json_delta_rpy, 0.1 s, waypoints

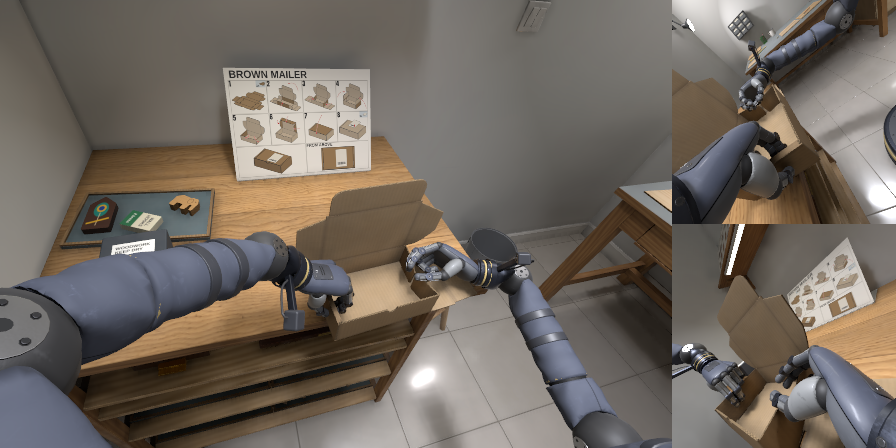R 577 -132 892, -17 97 -18, 95 21 21, 12, tips 21 35 123, 23 63 125, 7 62 125, -10 41 65, -21 39 59. L 541 69 871, 0 -7 -100, -6 100 -7, 4, tips 16 -38 122, 22 -57 122, 5 -58 121, -10 -41 62, -21 -40 57. Base. Camera 236 213 1437, 66 -28 -70, -28 -95 11

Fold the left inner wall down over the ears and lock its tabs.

{"right": {"position": {"x": 0.0, "y": 0.6, "z": -7.1}, "rotation": {"roll": -0.1, "pitch": 0.5, "yaw": 0.1}, "grip": 0.16, "thumb": {"thumb_x": -5.8, "thumb_y": -4.3, "thumb_z": 0.8}, "index": {"index_x": 0.0, "index_y": 0.1, "index_z": 0.0}, "middle": {"middle_x": -0.9, "middle_y": 0.1, "middle_z": 0.3}, "ring": {"ring_x": -0.2, "ring_y": 0.2, "ring_z": -1.7}, "little": {"little_x": 0.3, "little_y": 0.0, "little_z": 0.1}}, "left": {"position": {"x": 1.1, "y": 2.5, "z": 0.2}, "rotation": {"roll": -5.1, "pitch": -0.3, "yaw": -0.1}, "grip": 0.00, "thumb": {"thumb_x": 3.5, "thumb_y": -29.6, "thumb_z": -15.4}, "index": {"index_x": -0.7, "index_y": 12.8, "index_z": -4.4}, "middle": {"middle_x": 0.0, "middle_y": 9.9, "middle_z": -4.1}, "ring": {"ring_x": 0.0, "ring_y": 0.3, "ring_z": -2.7}, "little": {"little_x": 0.0, "little_y": -0.2, "little_z": -2.7}}, "base": {"forward": -0.8, "left": 0.0, "turn_left": 0.0}}
